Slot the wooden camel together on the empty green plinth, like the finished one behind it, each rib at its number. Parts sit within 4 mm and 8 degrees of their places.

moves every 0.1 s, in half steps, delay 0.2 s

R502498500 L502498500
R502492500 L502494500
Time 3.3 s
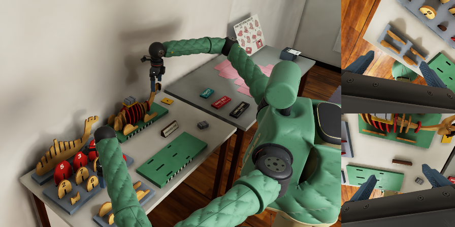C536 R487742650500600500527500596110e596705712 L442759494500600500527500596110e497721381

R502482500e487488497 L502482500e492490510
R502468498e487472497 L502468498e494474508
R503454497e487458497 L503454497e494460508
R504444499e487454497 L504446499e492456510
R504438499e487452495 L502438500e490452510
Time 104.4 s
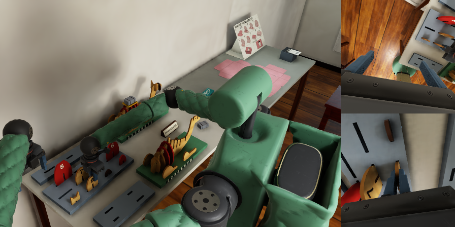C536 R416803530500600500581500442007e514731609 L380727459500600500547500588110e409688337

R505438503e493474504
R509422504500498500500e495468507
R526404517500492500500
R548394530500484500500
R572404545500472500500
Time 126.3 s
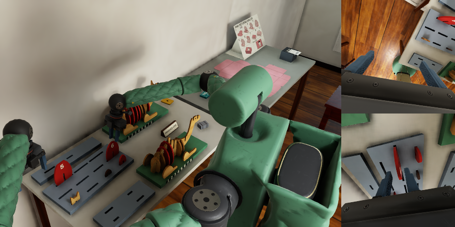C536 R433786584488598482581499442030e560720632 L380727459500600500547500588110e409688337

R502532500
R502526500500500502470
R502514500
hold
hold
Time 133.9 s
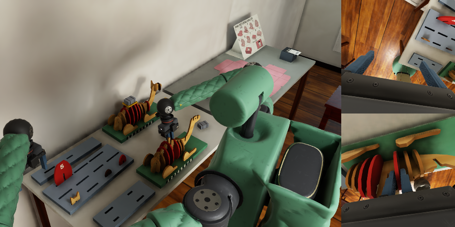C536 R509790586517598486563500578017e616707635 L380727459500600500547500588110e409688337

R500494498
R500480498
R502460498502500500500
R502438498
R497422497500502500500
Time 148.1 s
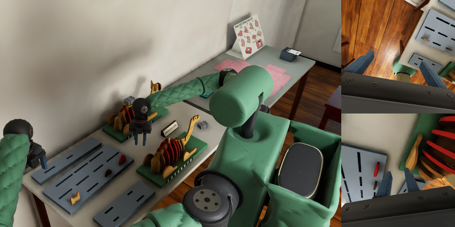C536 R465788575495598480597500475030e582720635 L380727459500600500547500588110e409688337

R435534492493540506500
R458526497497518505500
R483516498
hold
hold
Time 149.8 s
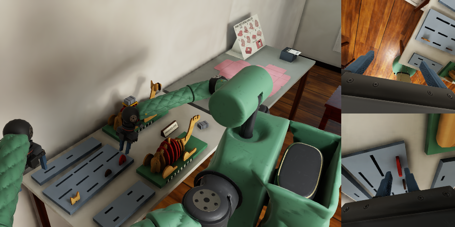C536 R448798573484596478581500441030e573727633 L380727459500600500547500588110e409688337

R502528500
R502532500
R502530500
R504524499500500500470
R502512500
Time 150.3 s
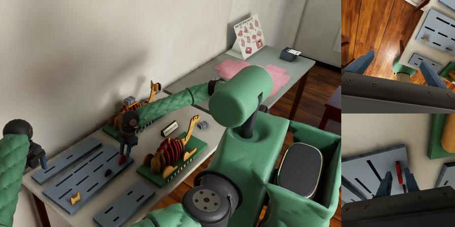C536 R448806573485596477581499442030e572730631 L380727459500600500547500588110e409688337

hold
hold
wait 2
R502494500
R502478500
R502460502
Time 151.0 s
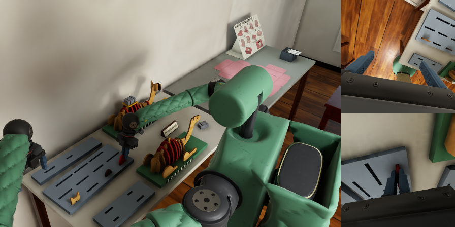C536 R448808573485596477581499441007e572731631 L380727459500600500547500588110e409688337

R507442503
R517432504500496500500
R547426516500484500500e534460515
R578426529500470500500e559450517
R601428541500452500500
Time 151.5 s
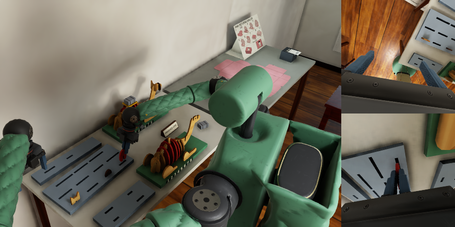C536 R450796574485596477582500443007e577724634 L380727459500600500547500588110e409688337

R613436544500438500500
R613442544498434498500
R613444544500432498500
R613444544500432498500
R613444546500430498500
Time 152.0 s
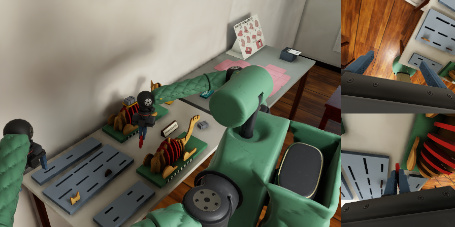C536 R477779585497596473599500489007e602711636 L380727459500600500547500588110e409688337

R615446548500430498500
R617456547500430498500
R622476550500430498500
R620500551500434498500
R599540541500444498500
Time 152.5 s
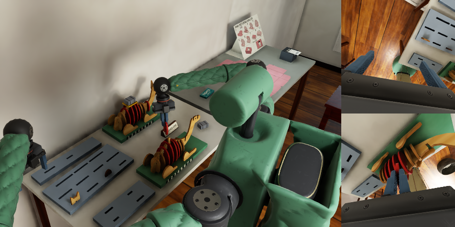C536 R506766597513596476587500549007e626700633 L380727459500600500547500588110e409688337

R568572528500460500500
R536574514500476500500
R513552505502490500500
R502526500
R502506498
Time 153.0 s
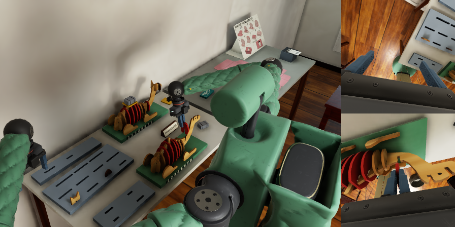C536 R525780606521596482563500578007e636698630 L380727460500600500547500588110e409688337

hold
hold
hold
hold
R497496497
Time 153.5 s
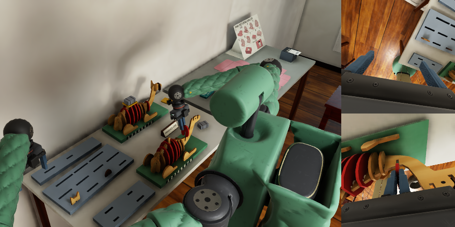C536 R526782606522596483563500578007e636698630 L380727460500600500547500588110e409688337

hold
hold
hold
R503502497
R503510495
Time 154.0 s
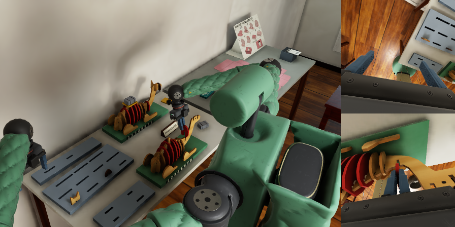C536 R525782606522596483563500578007e635698630 L380727460500600500547500588110e409688337

R503514495
R502514498
R502514498
R502518498
R502532498
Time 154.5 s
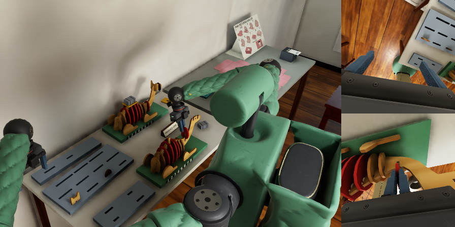C536 R526786606522596483563500578007e635699630 L380727460500600500547500588110e409688337

R502546498
R500554498e473518508
R502552498e473514508
R500534498e479512507
R502516498e482512504
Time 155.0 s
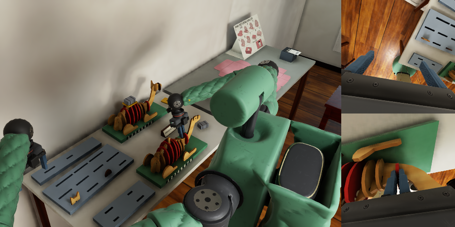C536 R526798606522596483563500578007e632702631 L380727460500600500547500588110e409688337

Re488510503
R501500496
hold
hold
R500498498
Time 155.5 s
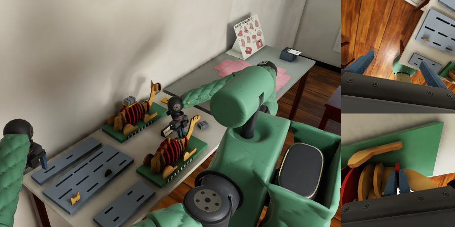C536 R526800606522596483563500578007e631702631 L380727460500600500547500588110e409688337

hold
hold
hold
R502496498500500500500
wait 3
R502496498500500500510
R502496498500500500509
hold
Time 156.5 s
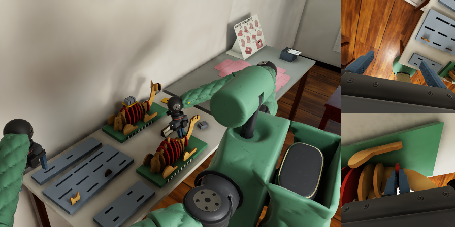C536 R525800606522596482563500578007e631702631 L380727460500600500547500588110e409688337

R499486496
R501470496
R501444496
R502420498
R502402498
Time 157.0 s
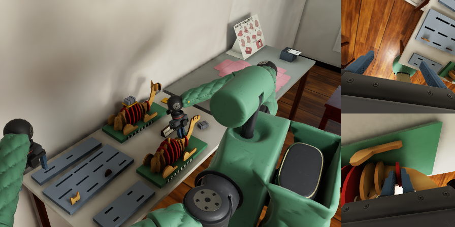C536 R526797606522596482563500578016e632701631 L380727460500600500547500588110e409688337

R503400495
R504402491
R512408481
R518410469
R524414460500500500500
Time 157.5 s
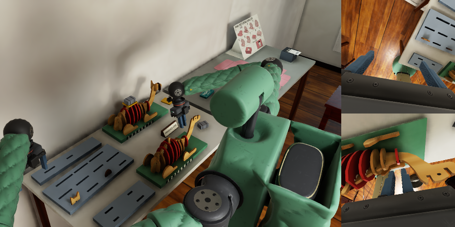C536 R526772605522596483563500578016e638695629 L380727459500600500547500588110e409688337

R524428462
R520446469
R512470481
hold
hold
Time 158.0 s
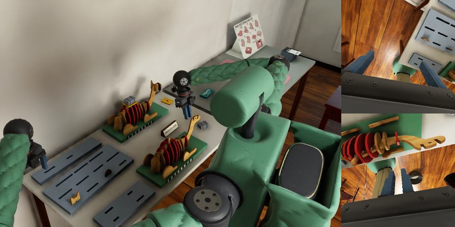C536 R531755596522596483563500578016e644691627 L380727459500600500547500588110e409688337

R500498498
hold
hold
hold
R503496495
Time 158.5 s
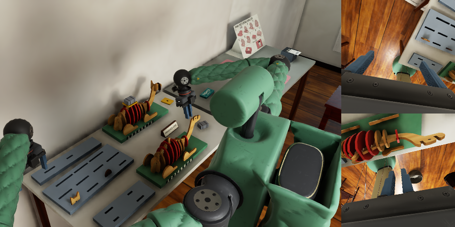C536 R531754596522596483563500578016e644691627 L380727460500600500547500588110e409688337

hold
hold
hold
R502492498 L502494498
R502482498e487490505 L502484498e496488509
R501468496e487474505 L501468496e496472509
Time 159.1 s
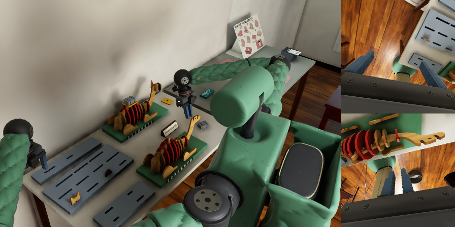C536 R532754596522596483563500578016e644691627 L380727460500600500547500588110e409688337

R501456496e487462505 L501454496e496460509
R501446496e487460505 L501446496e496456509
R502438498e487458505 L502440498e494452512
R502444498e487460505 L502446498e494454512
R502456498e487464505 L502458498e496462509
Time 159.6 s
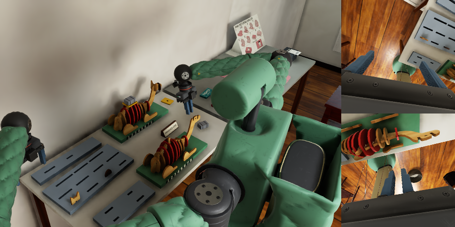C536 R532745596522596483563500578016e644683626 L380718459500600500547500588110e409680337

R500456498e485464507 L501456496e496462509
R500450498e487460505 L501452496e496458509
R502450498e487460505 L501452496e496456509
R503454495e487462505 L502456498e496458509
R501456496e485464507 L502456498e494460512
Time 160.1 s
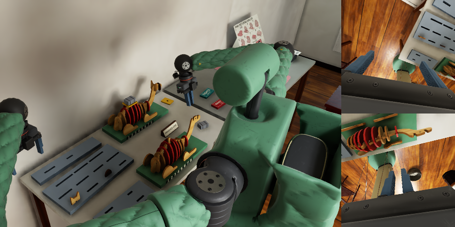C536 R532731596522596483563500578016e644668626 L380704460500600500547500588110e409666337

R502460498e485464507 L502458498e494462510
R502466498e485464507 L501466496e496464509
R502480498e485480507 L501482496e496478509
hold
hold
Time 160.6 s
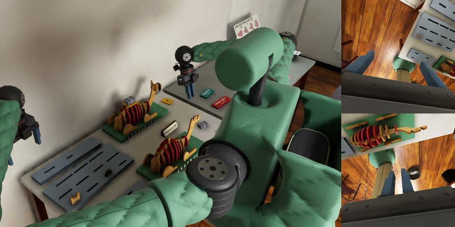C536 R532721596522596483563500578016e644658626 L380694460500600500547500588110e409656337

hold
hold
hold
B499497502
B495489506
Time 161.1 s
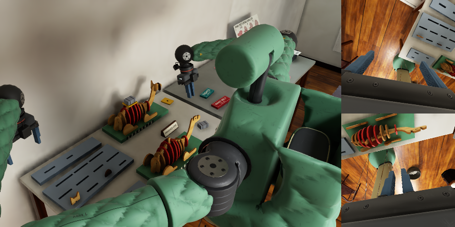C536 R532722596522596483563500578016e644658626 L380694460500600500547500588110e409656337

B489478511
B485468516
B481459520
B479453523
B477450525
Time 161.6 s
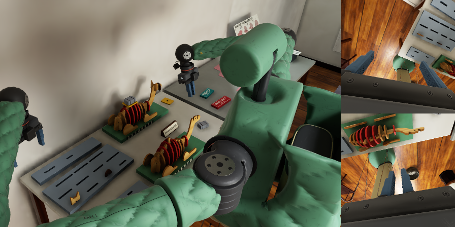C536 R534721600523596484559499580016e648658638 L388695458500600500544500590110e425656338

B476448526
B478451525
B480456522
B483463518
B486471514
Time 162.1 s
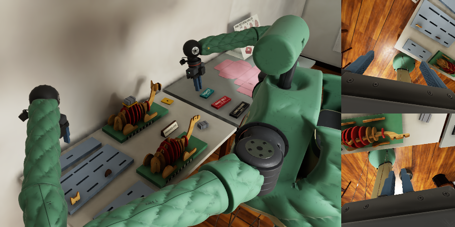C536 R544722615524596485552500585016e651659661 L411694461500600500536500593110e456656343

B492483509
hold
hold
hold
hold
